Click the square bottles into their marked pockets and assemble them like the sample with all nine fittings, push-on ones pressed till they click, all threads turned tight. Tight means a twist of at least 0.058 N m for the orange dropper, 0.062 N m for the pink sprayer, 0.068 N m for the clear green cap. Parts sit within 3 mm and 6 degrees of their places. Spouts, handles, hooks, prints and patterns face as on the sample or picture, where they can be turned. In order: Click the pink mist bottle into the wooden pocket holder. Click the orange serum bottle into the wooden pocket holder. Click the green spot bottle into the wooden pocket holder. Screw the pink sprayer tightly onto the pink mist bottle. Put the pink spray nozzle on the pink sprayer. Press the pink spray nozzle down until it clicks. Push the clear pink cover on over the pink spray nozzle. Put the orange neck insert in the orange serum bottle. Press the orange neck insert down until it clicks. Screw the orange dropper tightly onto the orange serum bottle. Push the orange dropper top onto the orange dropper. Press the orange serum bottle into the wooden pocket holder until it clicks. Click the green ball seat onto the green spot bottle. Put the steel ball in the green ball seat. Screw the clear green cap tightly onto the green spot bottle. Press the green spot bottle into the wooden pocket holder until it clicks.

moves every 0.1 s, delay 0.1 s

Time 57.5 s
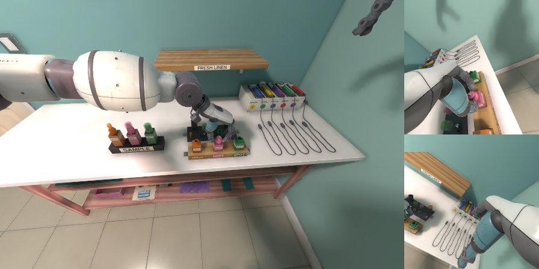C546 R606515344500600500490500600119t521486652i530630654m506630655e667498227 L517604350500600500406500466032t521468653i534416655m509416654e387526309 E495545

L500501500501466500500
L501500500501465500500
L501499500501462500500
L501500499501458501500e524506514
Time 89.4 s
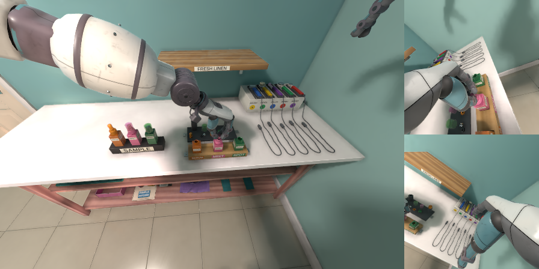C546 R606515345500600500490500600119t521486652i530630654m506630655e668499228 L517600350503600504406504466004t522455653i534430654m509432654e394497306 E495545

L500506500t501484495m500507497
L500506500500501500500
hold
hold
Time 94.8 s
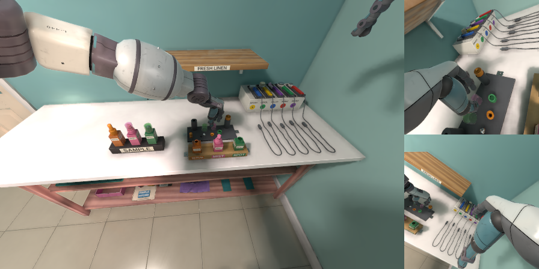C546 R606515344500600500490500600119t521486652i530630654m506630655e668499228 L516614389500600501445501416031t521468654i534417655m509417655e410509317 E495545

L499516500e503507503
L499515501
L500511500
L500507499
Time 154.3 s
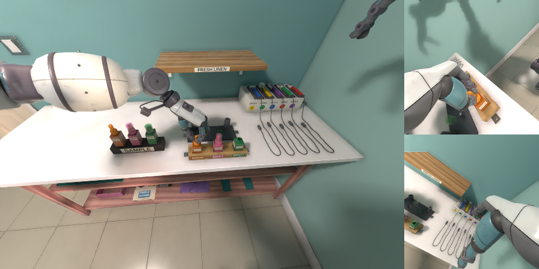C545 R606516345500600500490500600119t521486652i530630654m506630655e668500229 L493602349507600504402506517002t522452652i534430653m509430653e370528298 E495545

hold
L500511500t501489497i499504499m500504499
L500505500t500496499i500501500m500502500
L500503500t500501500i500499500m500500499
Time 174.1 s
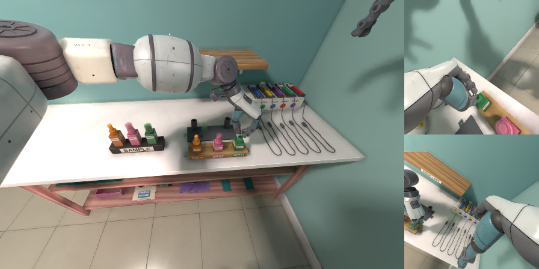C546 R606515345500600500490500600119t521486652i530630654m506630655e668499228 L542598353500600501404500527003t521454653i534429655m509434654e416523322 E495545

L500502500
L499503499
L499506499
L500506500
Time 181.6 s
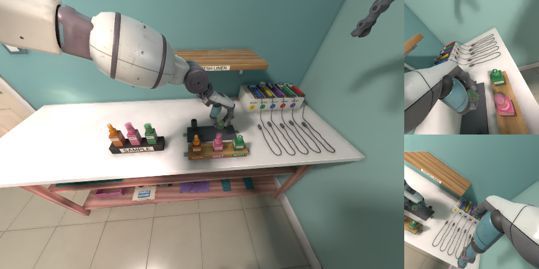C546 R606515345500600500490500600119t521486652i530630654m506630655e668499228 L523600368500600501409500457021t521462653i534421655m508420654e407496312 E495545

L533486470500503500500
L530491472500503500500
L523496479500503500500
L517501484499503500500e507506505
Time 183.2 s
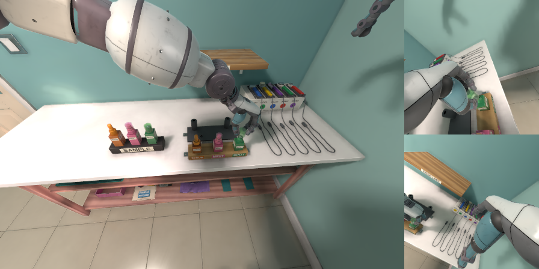C546 R606515344500600500490500600119t521486652i530630654m506630655e668499228 L541596351502600500407502464021t521462653i534421655m508420654e417492314 E495545

L501510500
L500511500
L500512500e506501502
L500510500
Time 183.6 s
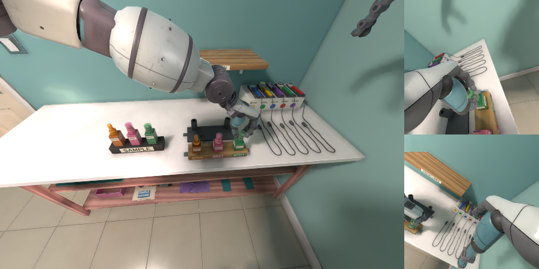C546 R606515344500600500490500600119t521486652i530630654m506630655e668499228 L541600351502600500407502464021t521462653i534421655m508420654e418493315 E495545

L500508500
hold
hold
hold
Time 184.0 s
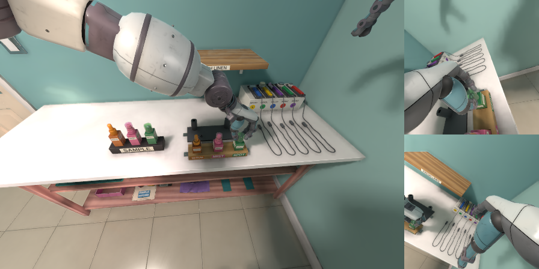C546 R606515344500600500490500600119t521486652i530630654m506630655e668499228 L541603351502600500407502464021t521462653i534421655m508420654e419494315 E495545

L500502500t500490498
hold
Le497506502
Le488518504
L500502500e483529506
Le481534506
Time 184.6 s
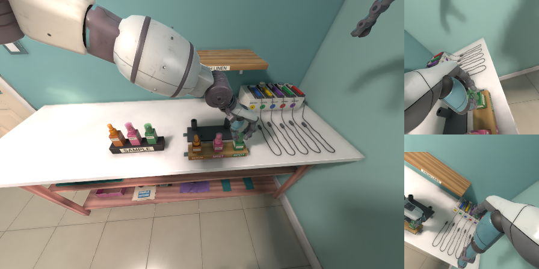C546 R606515345500600500490500600119t521486652i530630654m506630655e668499228 L541603352502600500407502464021t520462653i534421655m508420654e417497316 E495545

Le482537506
Le482538505
Le486540505
Le487539504
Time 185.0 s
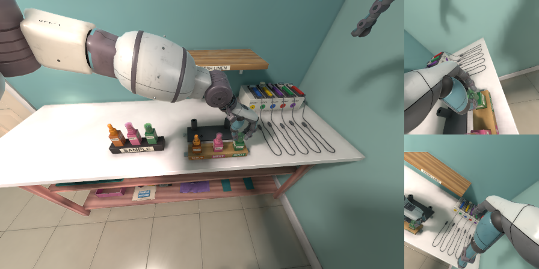C546 R606515345500600500490500600119t521486652i530630654m506630655e668499228 L541603351502600500407502464021t520462653i534421655m508420654e411510318 E495545

Le489541503
Le493531502
hold
hold
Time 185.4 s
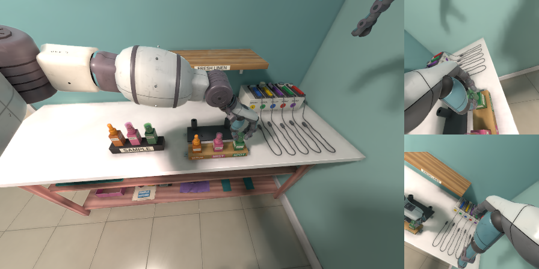C546 R606515344500600500490500600119t521486652i530630654m506630655e668499228 L541603351502600500407502464021t520462653i534421655m508420654e406524319 E495545

hold
hold
hold
L500502500500507500500
L499502501500514500500
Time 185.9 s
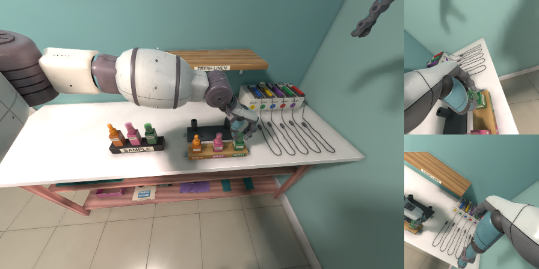C546 R606515345500600500490500600119t521486652i530630654m506630655e668499228 L541603351502600500407502464021t520462653i534421655m508420654e406525319 E495545

L499502501500522500500e499527502
L499502501500528500500
L500502501499533500500
L500502502499536500500
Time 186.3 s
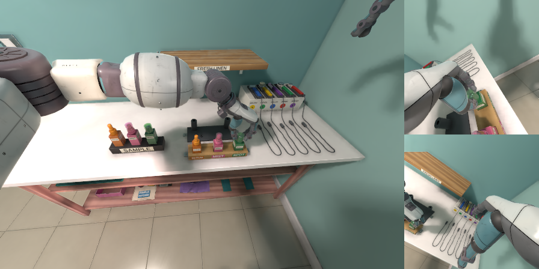C546 R606515345500600500490500600119t521486652i530630654m506630655e668499228 L540603352502600500400502491021t520462653i534421655m508420654e406534320 E495545

L500502502500539500500
L500503502500543501500e536524510
L501503502500546501500
L501502502499548501500e551509511
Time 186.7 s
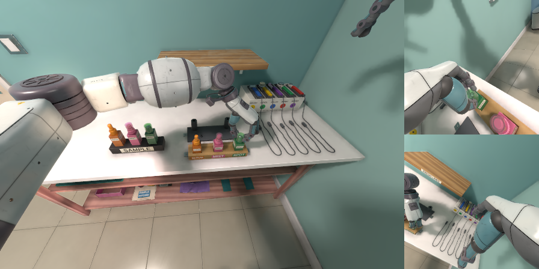C546 R606515345500600500490500600119t521486652i530630654m506630655e668499228 L541603352502600499410502543021t520462653i534421655m508420654e416547323 E495545

L501503502499547501500
L501502501500543501500e550497508
L501502501500537501500
L501502501500528502500
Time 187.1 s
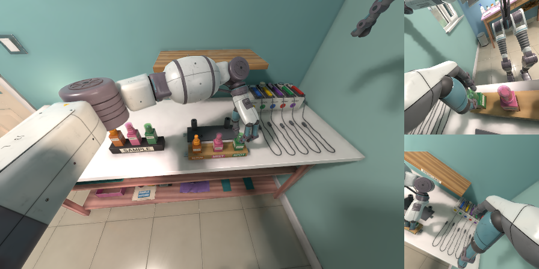C546 R606515345500600500490500600119t521486652i530630654m506630655e668499228 L541603352501600498453502588021t520462653i534421655m508420654e435549327 E495545

L501502501500519502500
L500502501500510501500
L500502500
hold
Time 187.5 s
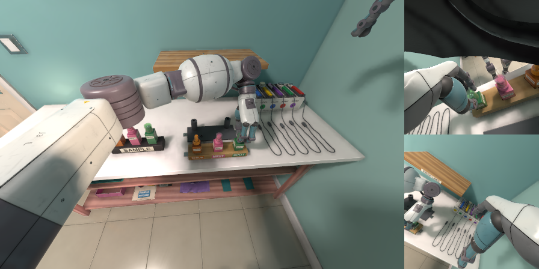C546 R606515345500600500490500600119t521486652i530630654m506630655e668499228 L541603352500600498480502598021t521462653i534421655m508420654e445548328 E495545

hold
L500502500500502500500t501494499i499505499m500502500
L500502500500504500500t500499500i500501500m500501500e503497500
Lt500501500i500499500m500499500
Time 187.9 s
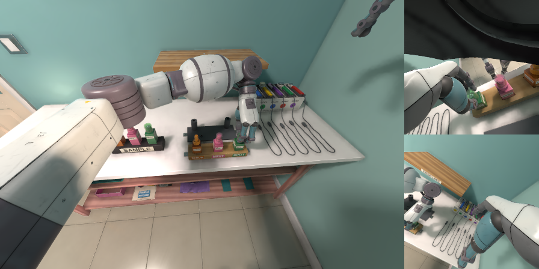C546 R606515345500600500490500600119t521486652i530630654m506630655e668499228 L541603352500600498482502598022t521462653i534421655m508420654e445548328 E495545

hold
Lt500501500i500499500m500499500
L500501501500499500500i500499500m500498500
L500499500501493500500t500504500i500496500m500496500
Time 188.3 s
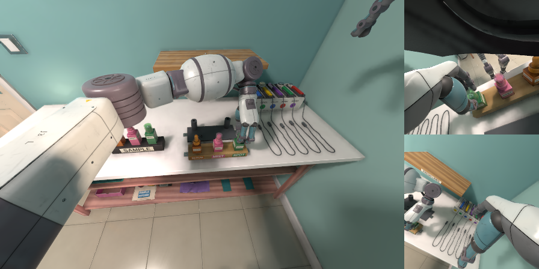C546 R606515345500600500490500600119t521486652i530630654m506630655e668499228 L541604352499600498484502599025t520464654i534419655m508418654e446548328 E495545

L500497498502485499500t500506500i500494500m500493500
L500498498502474499500m500495500e469501498
L499499499501464499500t501503500i500498500m501499501
L498500500500455499500e449499493
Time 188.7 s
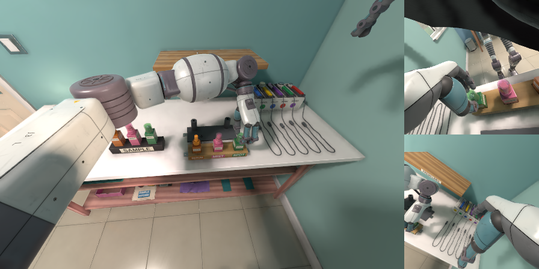C546 R606515345499600500490500600119t521486652i530630654m506630655e668499228 L541603352499600501459499591036t520469654i534414655m508412654e439548327 E495545

L498500500500450499500m500502500
L499499500500449499500e447489489
L500499499500451498500
L500498499500455498500e460476489
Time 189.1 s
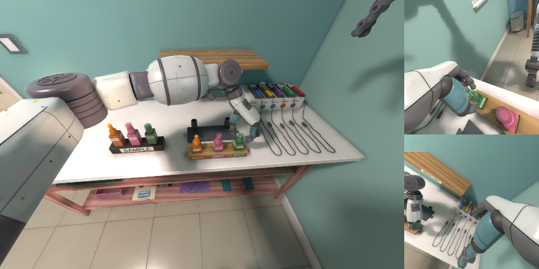C546 R606515345499600500490500600119t521486652i530630654m506630655e668499228 L541603352498600500411498545036t521470654i534414655m509414654e420546324 E495545

L500499499501460498500
L500499499501463499500
L500499499501466499500e488465494
L500499499500467498500e492472495
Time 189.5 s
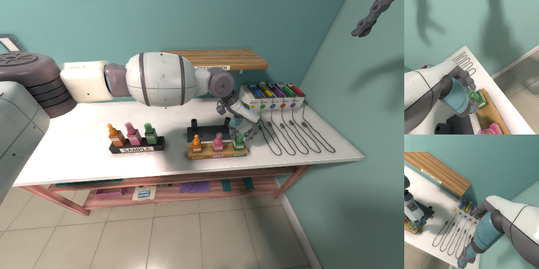C546 R606515344500600500490500600119t521486652i530630654m506630655e668499228 L541603352499600500400499491036t521470654i534414655m509414654e408535321 E495545

L500500499501468499500e492498497
L500500499501467499500e496528500
L501500500501463500500e500549502
L500500501501460500500e510539504
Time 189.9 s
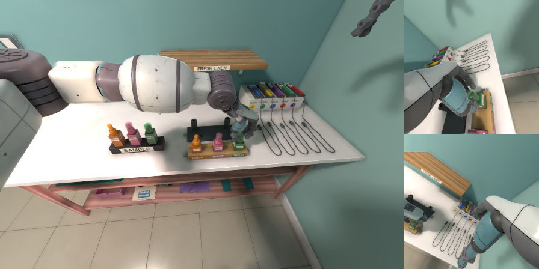C546 R606515344500600500490500600119t521486652i530630654m506630655e668499228 L541603351500600500415500448036t521470654i534414655m509414654e406533320 E495545

L501500500501455500500
L502499500501452500500
L502499499501449501500e543503513
L502500500501448501500
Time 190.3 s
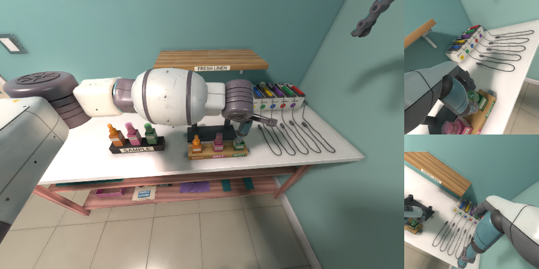C546 R606515345500600500490500600119t521486652i530630654m506630655e668499228 L541603352501600499463500407036t521470654i534414655m509414654e412544322 E495545

L501500500501447502500e556504512
L501501500500448502500e558488510
L501499500501451502500e557462508
L501499500501456502500e551449505
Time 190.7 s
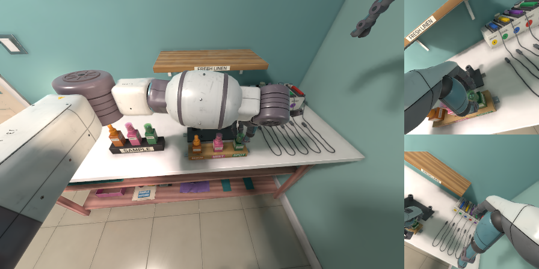C546 R606516345500600500490500600119t521486652i530630654m506630655e668499228 L541604351502600499533499406036t521470654i534414655m509414654e432545327 E495545

L500499499501465502500e542455501
L500498500500475502500e529469499
L500497501500487502500
L499501500499495501500e509493499
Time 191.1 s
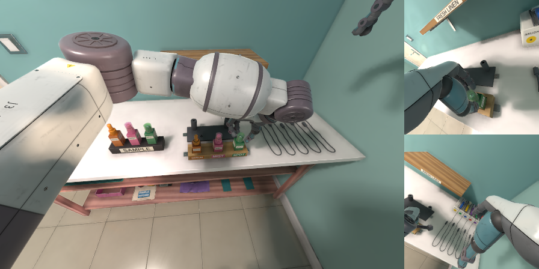C546 R606515344500600500490500600119t521486652i530630654m506630655e667498228 L542602351501600501571500429036t521470654i534414655m509414654e448527328 E495545

hold
L500499500500500500500
L500502499
hold
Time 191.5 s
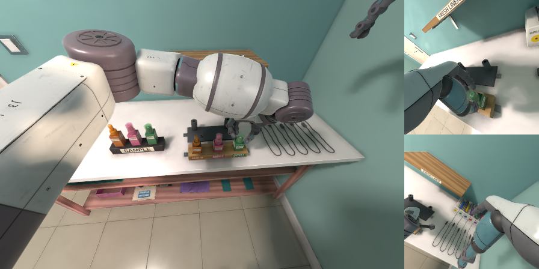C546 R606516345500600500490500600119t521486652i530630654m506630655e668500228 L542604351500600500572500431036t521470654i534414655m509414654e450527328 E495545

hold
L500500501
hold
hold
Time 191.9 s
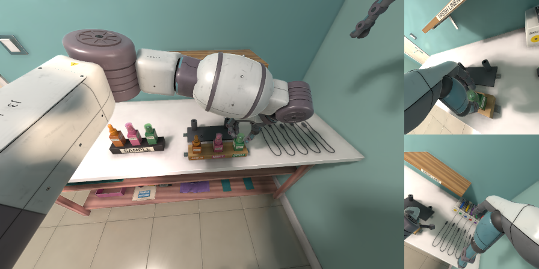C546 R606516345500600500490500600119t521486652i530630654m506630655e668500228 L542604352500600500572500431036t521470654i534414655m509414654e450527328 E495545

hold
L500500500500502500500t500496500i500505500m500503500e499496500
L499499500500503500500t500494500i500507500m500505500e499490499
L499499500500503500500i499507500e498491499
Lt500495500i499507500m500505500e499493499
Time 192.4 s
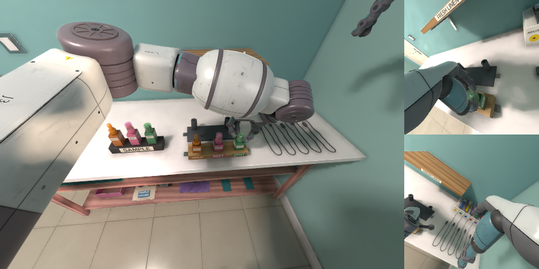C546 R606515344500600500490500600119t521486652i530630654m506630655e668499228 L541602351500600500570500429028t521466654i534419655m509418654e450525327 E495545

L499502499t500499499i500507499m500505500
L500500500500501500500i500502499m500505500
L500501500500508500500t500495499i500503499m500500499e498487498
L500501499500517500500t501490498i499504499m500501499
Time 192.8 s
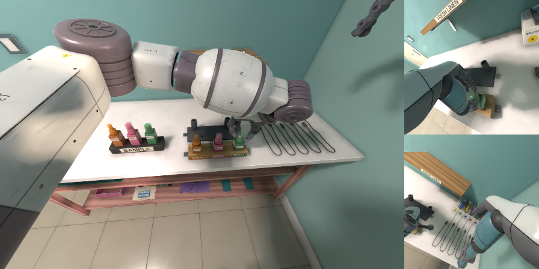C546 R606515344500600500490500600119t521486652i530630654m506630655e668499228 L541603352500600500568500427024t521466653i534423655m509422655e449523327 E495545

L499501499500529500500t501487498i499506499m500502499
L499502499500539500500t501490498i499505499
L498501500499549500500i499506498
L498501501499554499500t501490498i499507498m500504498
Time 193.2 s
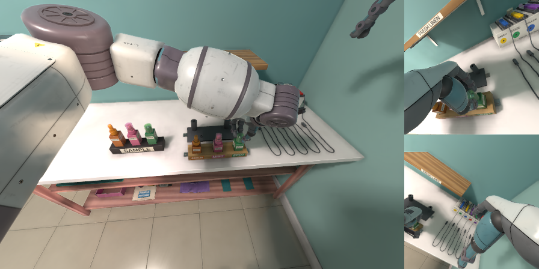C545 R606516345499600500490500600119t521486652i530630654m506630655e668500228 L542604352499600501531501405022t521464653i534422655m509420655e441519326 E495545

L498501501499557499500t501489497i499508498m500505498e439503491
L498501500500556499500i499507498e445502488
L498501500500551499500m500504499
L498501501499544498500e465500490
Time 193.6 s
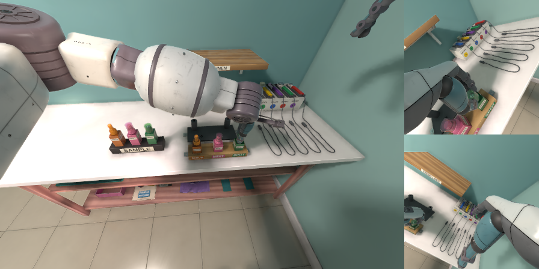C546 R606516345499600500490500600119t521486652i530630654m506630655e668500228 L541603352498600501455500411021t522463653i534423655m509421654e420518323 E495545

L499501501499539498500
L499501501499535499500
L499501501499531499500
L499501502499529499500
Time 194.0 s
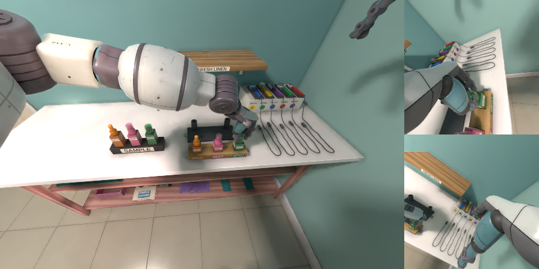C546 R606516345500600500490500600119t521486652i530630654m506630655e668500228 L541604352499600501416500446021t522463653i534422655m509421654e410518320 E495545

L499501502499529499500
L500500501499530500500e495531503
L500501501499530500500e498547505
L500501502499530500500
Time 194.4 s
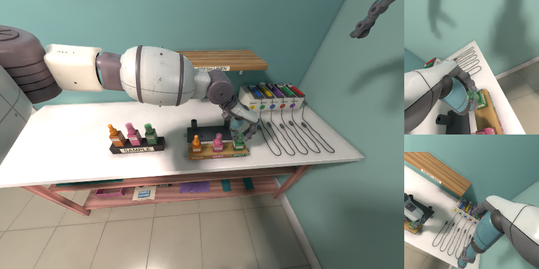C546 R606516345500600500490500600119t521486652i530630654m506630655e668499228 L541603352500600501401500484021t522464653i534423655m509421654e408523320 E495545

L499501502499532500500
L500501501499538500500
L501501500499543500500e531529509
L501501501500548501500
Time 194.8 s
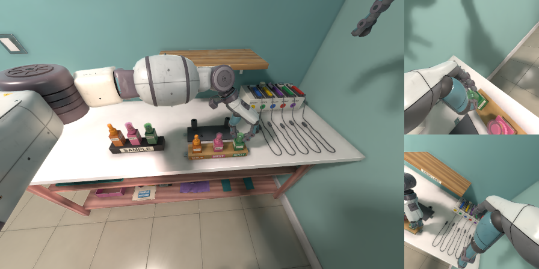C546 R606515344500600500490500600119t521486652i530630654m506630655e668499228 L541603352501600501405500532021t522464653i534423655m509421654e412540322 E495545

L501501501500553501500e553512512
L501501500499553501500
L501500501499549502500e555500508
L501500501500539502500
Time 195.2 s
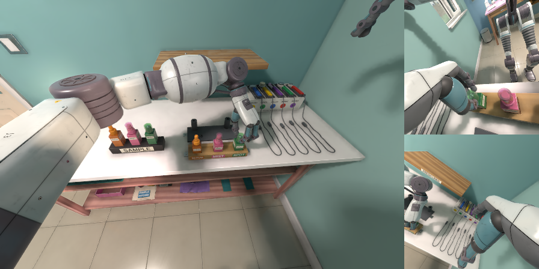C546 R606515345500600500490500600119t521486652i530630654m506630655e668499228 L541603352502600501449500586021t522464653i534423655m509421654e429547326 E495545

L501500500500528502500
L500501500500515501500
L500501500500506501500
hold
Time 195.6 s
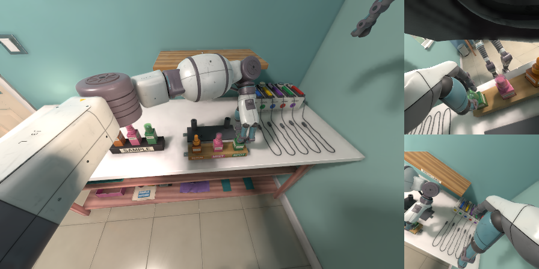C546 R606515345500600500490500600119t521486652i530630654m506630655e668499228 L541604352501600500480500598021t522464653i534423655m509421654e443547328 E495545

L500500500
Lt499492499i498506499m500503499
L500500500500501500500t500496499i499504499m500502499
L500500500500503500500t500499500i500501500m500501500
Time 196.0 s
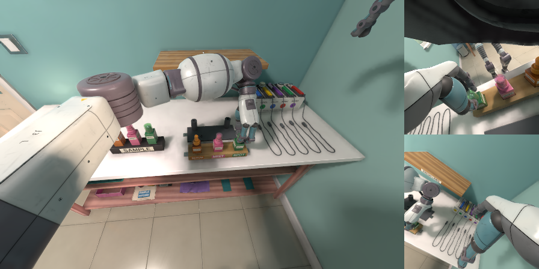C546 R606515345500600500490500600119t521486652i530630654m506630655e668499228 L541604352501600500481500598022t522464653i534422655m509421654e443547328 E495545

L500501501500503500500t500500499i501500500m500499500e505496501
Li500499500
L500500500500501500500t500501500i500499500m500499500
Lt500501500i500499500m500499500
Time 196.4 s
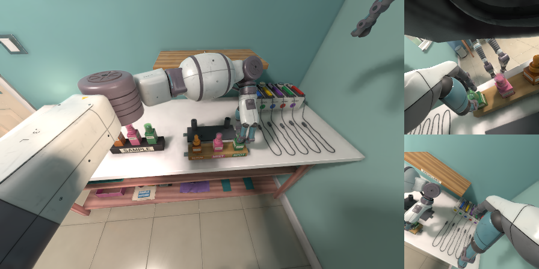C546 R606515345500600500490500600119t521486652i530630654m506630655e668499228 L541604352501600500484500599024t522465653i535421655m509420654e444546328 E495545

L499500500500498500500t500504500i500496499m500495500
L500500500500491500500t500505500i499492499m500494500
L500499500500481500500t500504500i499494499m500496500
L499499500500470500500t500501500e467500497
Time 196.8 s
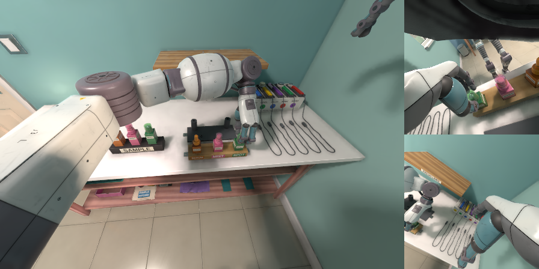C546 R606515345500600500490500600119t521486652i530630654m506630655e668499228 L541604352500600500476500597034t522470653i534416654m509415654e443546328 E495545

L498499500500461500500
L498499500500453500500e448498492
L499500500500450499500
L499499500500450498500e449486489
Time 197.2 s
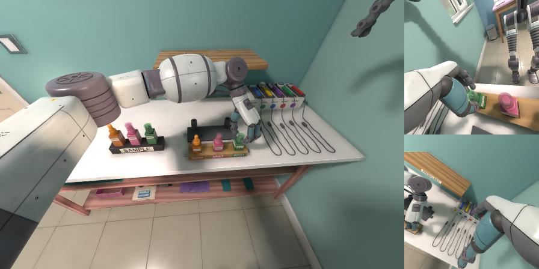C546 R606515345499600500490500600119t521486652i530630654m506630655e668499228 L541603352498600501428498569035t522470653i534414654m509414655e428546326 E495545

L500500499500452498500
L500498499501457498500
L500499498501462498500e475469491
L500499499501465498500
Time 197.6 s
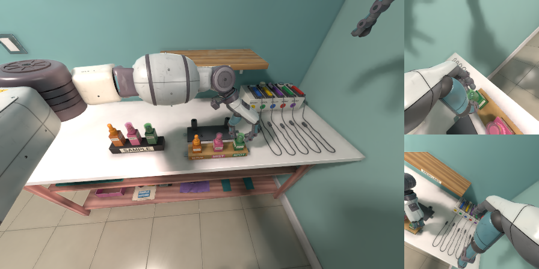C546 R606515344499600500490500600119t521486652i530630654m506630655e668499228 L541603352499600501401499513035t522470653i534414654m509414655e412538322 E495545

L500500499500467499500
L500500499500469499500e498471496
L501500499501469499500e496496498
L501500499501467500500e496526501
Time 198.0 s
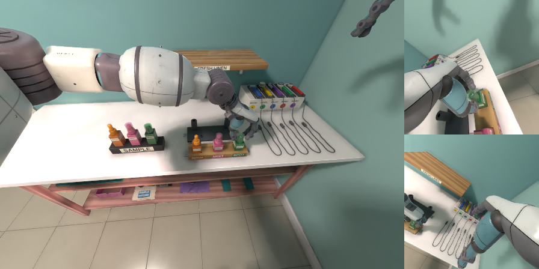C546 R606515345500600500490500600119t521486652i530630654m506630655e668499228 L541603352500600500405500467035t522470653i534414654m509414655e407525320 E495545

L501501500501464500500e498548503
L500500501501461500500e508539505
L501500500501458500500
L502499500501455500500
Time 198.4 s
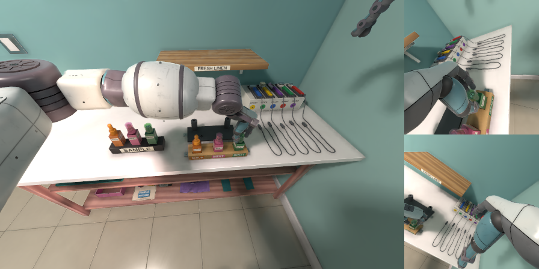C546 R606515344500600500490500600119t521486652i530630654m506630655e668499228 L541603352500600500434500425035t522470653i534414654m509414655e408537320 E495545

L502499499501451501500e541501512
L501500499501449501500
L501500500501448502500e556502512
L501502500500448502500e558500511
